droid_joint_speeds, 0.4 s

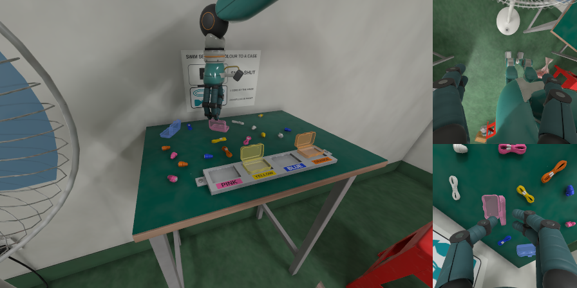R joints 94 73 -103 79 107 -65 -94, 519 -407 73, -1 -1 -100, -41 91 0, 24, tips 0 -21 145, 12 20 147, -12 20 147. L joints 152 79 -109 138 -50 76 -15, 259 169 317, 0 0 -100, 0 -100 0, 126, tips 0 75 145, 12 -74 147, -12 -74 147. Torso joints 473. Base. Head -45 31. Camera 172 -64 248, 61 -61 -51, -71 -71 0

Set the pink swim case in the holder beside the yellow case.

[-0.07, -0.01, -0.01, 0.02, -0.05, 0.09, 0.09, 0.80, 0.000, 0.000, 0.000, 0.000, 0.000, 0.000, 0.000, 0.000, 0.000, 0.00, 0.00, 0.00, 0.00, 0.00, 0.00, 0.00, 0.00, 0.000, 0.000, 0.000, 0.000, 0.000, 0.000, 0.000, 0.000, 0.000, 0.000, 0.000, 0.000, 0.000, 0.00, 0.00]
